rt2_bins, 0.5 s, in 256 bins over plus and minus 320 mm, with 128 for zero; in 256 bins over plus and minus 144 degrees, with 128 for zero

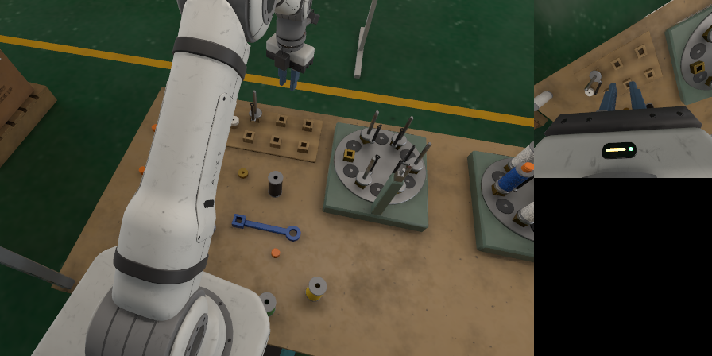R 709 38 991, 0 -1 -100, -25 -97 1, 23. Base. Camera 71 -148 1605, 47 19 -86, 36 -93 -1

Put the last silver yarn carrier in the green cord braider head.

0 127 164 114 128 128 128 201 128 128 128
